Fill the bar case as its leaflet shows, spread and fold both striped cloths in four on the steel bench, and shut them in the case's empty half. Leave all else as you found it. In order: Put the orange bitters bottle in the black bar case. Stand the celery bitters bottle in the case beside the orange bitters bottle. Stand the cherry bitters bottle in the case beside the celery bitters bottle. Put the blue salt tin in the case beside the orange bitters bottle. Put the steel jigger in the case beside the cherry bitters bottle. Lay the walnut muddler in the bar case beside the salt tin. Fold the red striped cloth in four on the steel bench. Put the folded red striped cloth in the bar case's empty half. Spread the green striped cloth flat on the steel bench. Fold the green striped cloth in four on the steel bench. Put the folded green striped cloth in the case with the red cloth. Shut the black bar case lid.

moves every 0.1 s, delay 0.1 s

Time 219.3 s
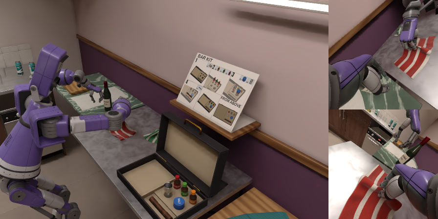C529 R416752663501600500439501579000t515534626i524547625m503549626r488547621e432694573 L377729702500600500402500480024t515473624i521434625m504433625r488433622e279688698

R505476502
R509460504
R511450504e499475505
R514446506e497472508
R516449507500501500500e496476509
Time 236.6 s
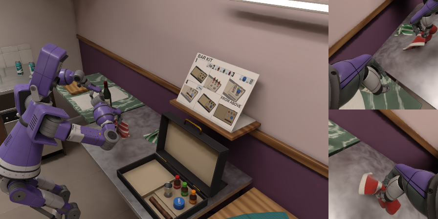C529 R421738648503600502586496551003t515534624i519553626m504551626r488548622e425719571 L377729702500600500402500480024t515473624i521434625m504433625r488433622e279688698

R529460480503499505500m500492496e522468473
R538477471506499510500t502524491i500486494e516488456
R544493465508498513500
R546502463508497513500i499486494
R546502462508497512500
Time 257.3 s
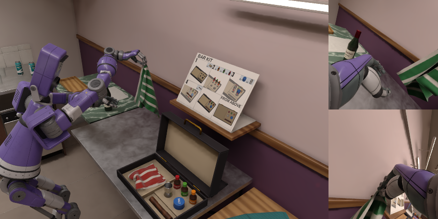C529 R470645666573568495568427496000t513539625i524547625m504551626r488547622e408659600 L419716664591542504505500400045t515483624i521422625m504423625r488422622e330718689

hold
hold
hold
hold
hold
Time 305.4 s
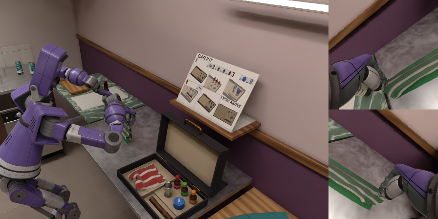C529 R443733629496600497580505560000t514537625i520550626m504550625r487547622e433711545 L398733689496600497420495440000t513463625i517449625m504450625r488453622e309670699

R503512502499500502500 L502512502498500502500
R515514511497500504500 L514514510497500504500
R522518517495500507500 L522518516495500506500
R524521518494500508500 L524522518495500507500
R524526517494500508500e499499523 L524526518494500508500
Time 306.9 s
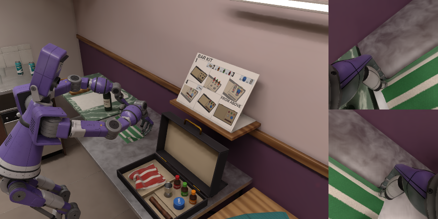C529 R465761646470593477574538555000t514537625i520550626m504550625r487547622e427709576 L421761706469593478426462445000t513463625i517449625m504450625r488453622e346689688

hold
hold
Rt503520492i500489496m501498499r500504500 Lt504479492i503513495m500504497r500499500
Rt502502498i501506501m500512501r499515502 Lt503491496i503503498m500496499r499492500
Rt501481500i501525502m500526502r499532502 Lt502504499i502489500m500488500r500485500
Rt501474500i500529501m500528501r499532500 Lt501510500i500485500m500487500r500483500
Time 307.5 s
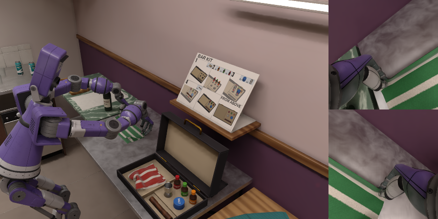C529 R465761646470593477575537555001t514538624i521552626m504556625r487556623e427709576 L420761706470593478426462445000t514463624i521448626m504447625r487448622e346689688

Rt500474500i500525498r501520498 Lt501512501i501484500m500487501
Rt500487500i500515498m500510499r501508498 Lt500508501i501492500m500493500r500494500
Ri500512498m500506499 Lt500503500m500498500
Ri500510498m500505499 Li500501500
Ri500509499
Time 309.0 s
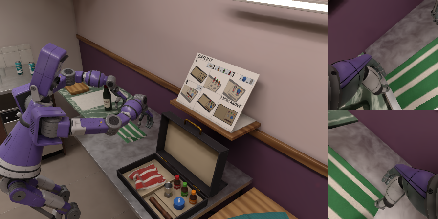C529 R464751651475594477562533571057t515511625i521583625m504583625r487582622e428706577 L412744706478596486416474453024t515473624i521434625m504434625r487433622e325677697

R485500506505482499500 L457478488504513490500e436492513
R484500507505482500500 L457478489504513490500e437497507
R484499507505483500500 L457478489503513490500e438500501
R484499507505483499500 L462480491503512491500
R484501506505482499500 L470485492503509493500
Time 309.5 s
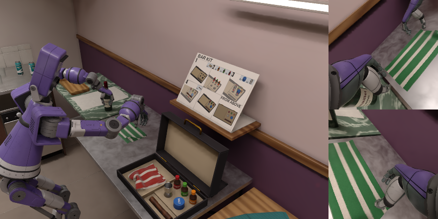C529 R456750654484596479536525590057t515511625i521582625m504583625r487582622e428709574 L391733700495600498404494473024t515473624i521434625m504434625r487433622e293676700

R484500507505482499500 L481490495502506496500
R484500507504482500500 L492496498500503498500
R484500507504481500500
R484501507505482500500
R484500507505482500500
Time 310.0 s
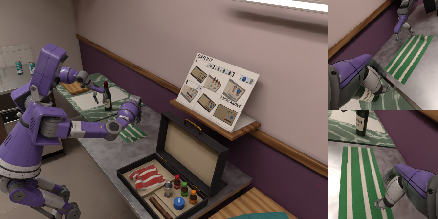C529 R447750658492598483504517598057t515511625i521582625m504583625r487582622e427712574 L384729699500600500402501480024t515473624i521434625m504434625r487433622e285678699

R484500506505482499500
R484500506505482499500e499500503
R484500507505482500500
R484499507505482500500
R484500507505482500500
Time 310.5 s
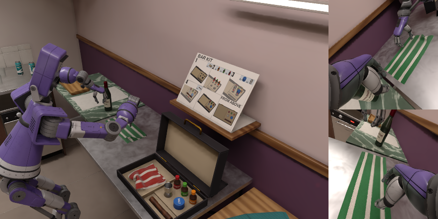C529 R439750662497600491472508596057t515511625i521582625m504583625r487582622e426713576 L384729698500600500402500480024t515473624i521434625m504434625r487433622e286677699

R485500506504482499500
R485501506504482499500
R486500506504485500500
R490500504503488500500
R493500503502492500500
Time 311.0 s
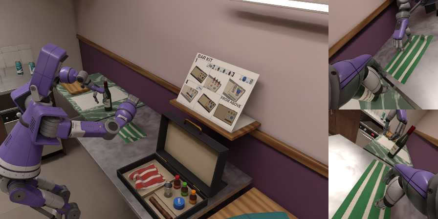C529 R431750665500600498444502583057t515511625i521582625m504583625r487582622e424713580 L384729698500600500402500480024t515473624i521434625m504434625r487433622e286677699

hold
hold
hold
R500509502
R500520503
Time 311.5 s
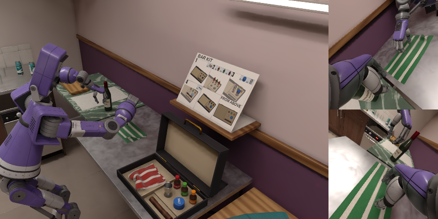C529 R430751666500600499440501580057t515511625i521582625m504583625r487582622e423714581 L384729698500600500402500480024t515473624i521434625m504434625r487433622e286677699

R499529503
R500530502501500499500
R500522500
R500512500
hold
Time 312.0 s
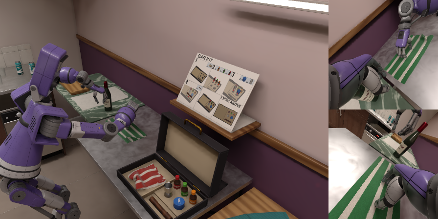C529 R430763667500600500440500580057t515511625i521582625m504583625r487582622e420718582 L384729698500600500402500480024t515473624i521434625m504434625r487433622e286677699

R500503500t500502499i500498500m500499500r500496500
Rt500507499i500495500m500498500r500495500
Rt501513499i500493500m500496500r500495500
Rt500509499r500496500
Rt501514498i500490499m500494499r500495500
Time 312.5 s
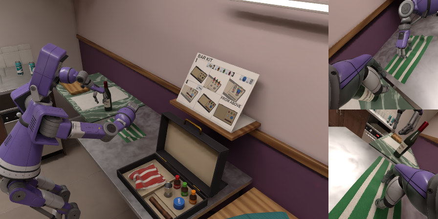C529 R430763667501600500440500580046t515518624i521578625m504580625r487577622e420719582 L384729698500600500402500480024t515473624i521434625m504434625r487433622e286677699

R500504499t501517496i500487498m500492499r500494499
Rt501516497i500488498m500492499r500495499
R501503499t501512498i500490499m500493500r500495500
Rt500508498i500492499m500494500r500494500
Rt500507498i500493499m500494500r500494500
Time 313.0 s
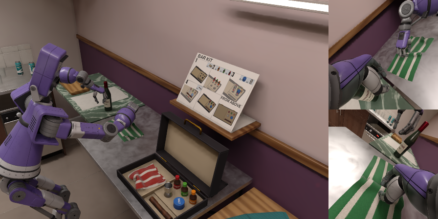C529 R430764667500600500440500580014t516537621i521564623m504568623r487570622e420719582 L384729698500600500402500480024t515473624i521434625m504434625r487433622e286677699

Rt500507498i499493499m500495500r500494500
Ri499493499m500496500r500495500
Rt500507499i500493499m500496500r500496500
Rt501507498i500493498m500496499r500496500
Rt501508498i500492498m500496500r500497500
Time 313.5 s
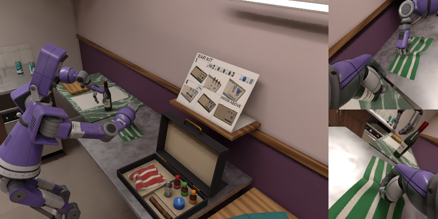C529 R430763667501600500440500580005t516541620i521560624m504561623r487561621e420719582 L384729698500600500402500480024t515473624i521434625m504434625r487433622e286677699

Rt501508498i499492498m500497500r500497500
Ri500492498m500498500
Rt501509497i500491497m500497499r500497500
Ri500491497m500496499r500497500
hold
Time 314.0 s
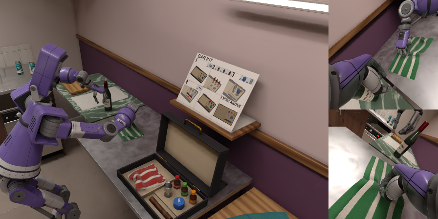C529 R430763667501600500440500580000t516542621i521557624m504558624r487557622e420719582 L384729698500600500402500480024t515473624i521434625m504434625r487433622e286677699

R500503500500500501500t501510496i499491497r500498500
Ri499490497m500496499
hold
Rt501511496r500499500
Rm501496499r500498500
Ri500490497
R500499499
R500493499t501512495i499489496m500495498
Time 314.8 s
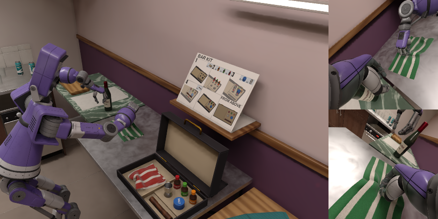C529 R430763667500600500440500580000t516542621i521556625m504557624r487554622e420719582 L384729698500600500402500480024t515473624i521434625m504434625r487433622e286677699

R501484500r500499500
R501476500t501513495
R500477500
R500482500i500489496r500499500
R500489500499501500500m500496499
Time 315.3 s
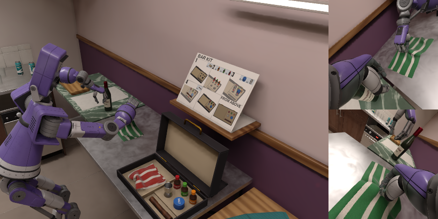C529 R430754667500600500440500580000t516542621i521556625m504555624r487553622e422715582 L384729698500600500402500480024t515473624i521434625m504434625r487433622e286677699

R500495500
R500499500500500500500t501513495r500499500
Rt501514495
R500500500i499489496
R501493501i498488495m500496498r500499500
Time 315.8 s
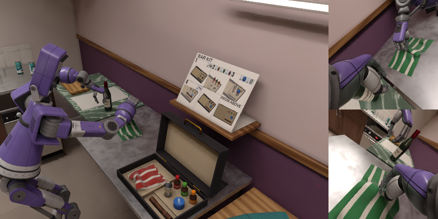C529 R430752667500600500440500580000t516543622i522556625m504555624r487551622e422715582 L384729698500600500402500480024t515473624i521434625m504434625r487433622e286677699

R502482501t501514494m500495498e505488502
R504467502i499487495
R507454502m501495498
R509446505r500499500
R512448506
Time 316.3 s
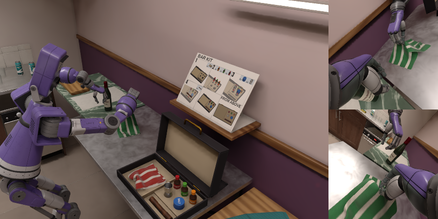C529 R433734668500600500440500580000t516543622i522556625m504554625r487550622e424704585 L384729698500600500402500480024t515473624i521434625m504434625r487433622e286677699

R512458506501505500500t501515494
R510476504502512500500
R509490503503516500500i498487495
R508494503503518499500
R507495503503518499500
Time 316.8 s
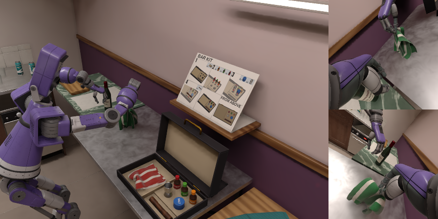C529 R438722671501600503458497591000t516543622i522556625m504554625r487550622e426698584 L384729698500600500402500480024t515473624i521434625m504434625r487433622e286677699

R508496503503519499500e507504486
R508497504504519500500e506503487
R509497504504519500500
R509497504503518500500
R509498504503518499500
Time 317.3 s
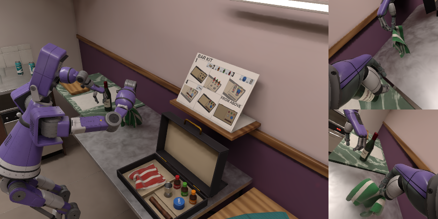C529 R443720673503600508491492599000t516543622i522556625m504554625r487550622e429700579 L384729698500600500402500480024t515473624i521434625m504434625r487433622e286677699

R509497504504518499500
R510498504504519499500
R510497504503519499500
R509498504503518499500
R509497505503519499500m500495498
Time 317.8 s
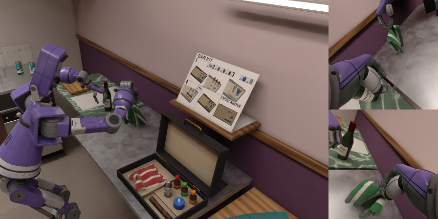C529 R448718675508599513524486596000t516543622i521555625m504554625r487550622e429701577 L384729698500600500402500480024t515473624i521434625m504434625r487433622e286677699

R509498505503519500500
R509497505503518500500
R509498504503518499500
R509497504503519499500r500499500
R509497504504519499500
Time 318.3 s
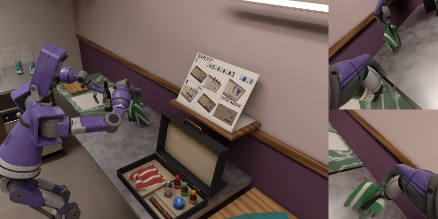C529 R453717677513598514555481581000t516543623i521555625m504554625r487550622e427701581 L384729698500600500402500480024t515473624i521434625m504434625r487433622e286677699

R510498504503519499500
R509498505503518499500
R508497505503516499500
R506498503502513499500e496494509
R504499502501508499500
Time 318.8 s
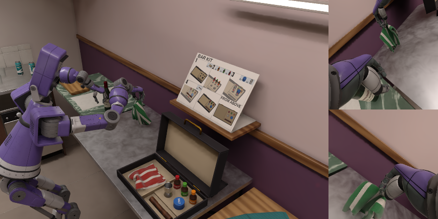C529 R458716680519597515576476560000t516543623i521555625m504554625r487549622e425700586 L384729699500600500402500480024t515473624i521434625m504434625r487433622e286677699

hold
R500500500
R500500499500500500500
hold
R500500500
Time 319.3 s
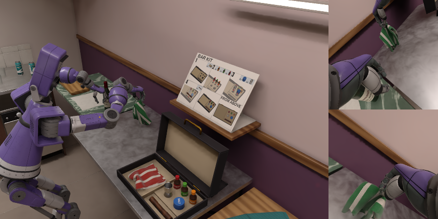C529 R458716680520597515578475558000t516543623i521555625m504554625r487549622e424699587 L384729698500600500402500480024t515473624i521434625m504434625r487433622e286677699

hold
hold
hold
hold
hold
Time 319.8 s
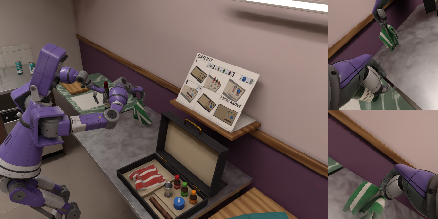C529 R458716680520597515578476558000t516543623i521555625m504554625r487549622e424699587 L384729698500600500402500480024t515473624i521434625m504434625r487433622e286677699

hold
hold
hold
hold
hold
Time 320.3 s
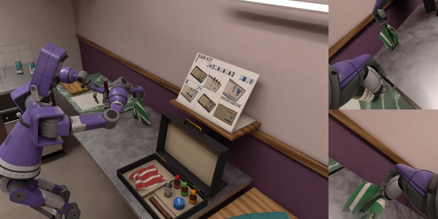C529 R458716680520597515578476558000t516543623i521555625m504554625r487549622e424699587 L384729698500600500402500480024t515473624i521434625m504434625r487433622e286677699

hold
R499499499498500503500
R498498498495500507500
R496495498493500510500
R495495497490501513500
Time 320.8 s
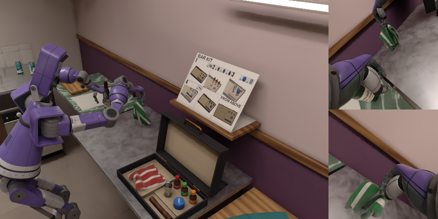C529 R457715679511599509579486559000t516543623i521555625m504554625r487549622e423696589 L384729698500600500402500480024t515473624i521434625m504434625r487433622e286677699

R494494496489500514500
R494494496489500515500
R494495496489500514500
R494496496489500514500
R495497497492500511500
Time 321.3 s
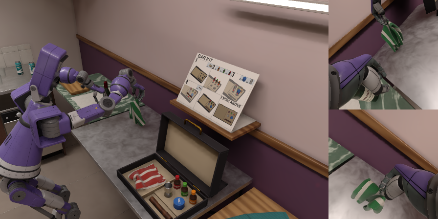C529 R453712676485598489579519559000t516543622i521555625m504554625r487549622e415683600 L384729698500600500402500480024t515473624i521434625m504434625r487433622e286677699

R496497497494500508500
R498498498497500504500
hold
hold
hold
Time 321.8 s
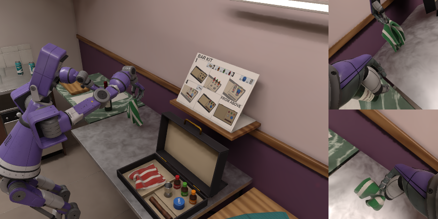C529 R452711675478596484577528558000t516543622i521556625m504554625r487549622e410676604 L384729698500600500402500480024t515473624i521434625m504434625r487433622e286677699

hold
hold
hold
hold
hold
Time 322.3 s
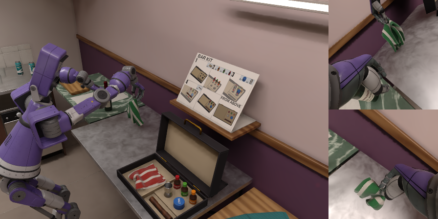C529 R452711675478596484577527558000t516543622i521556625m504554625r487549622e410676604 L384729698500600500402500480024t515473624i521434625m504434625r487433622e286677699

hold
hold
hold
hold
hold
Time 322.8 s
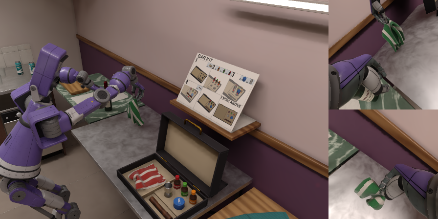C529 R452711675478596484577527558000t516543622i521556625m504554625r487549622e410676604 L384729698500600500402500480024t515473624i521434625m504434625r487433622e286677699

hold
hold
hold
hold
hold
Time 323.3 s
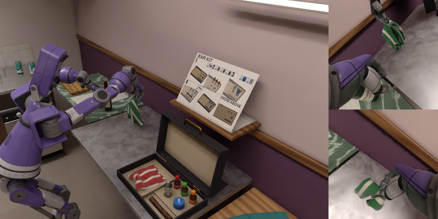C529 R452711675478596484577527558000t516543622i521556625m504554625r487549622e410676604 L384729698500600500402500480024t515473624i521434625m504434625r487433622e286677699

hold
hold
hold
hold
hold
hold
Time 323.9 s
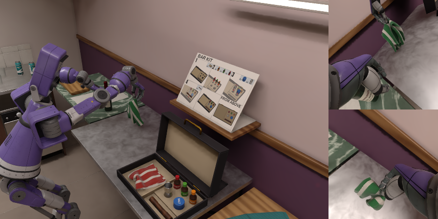C529 R452711675478596484577527558000t516543622i521556625m504554625r487549622e410676604 L384729698500600500402500480024t515473624i521434625m504434625r487433622e286677699

R501500501501497499500
R502500501502494498500e510504492
R504500502504490496500
R504500502505486495500e520506482
R503501503505484495500e517505482
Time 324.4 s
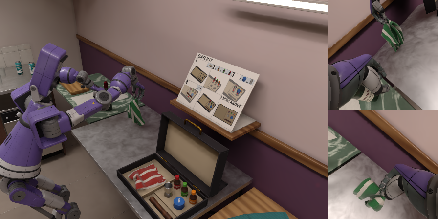C529 R453712676485598486569520569000t516543622i521556626m504554625r487549622e415679599 L384729698500600500402500480024t515473624i521434625m504434625r487433622e286677699

R504500503506485495500
R504500503506485495500
R504501502506485495500
R504501503506484494500
R505500503506484494500
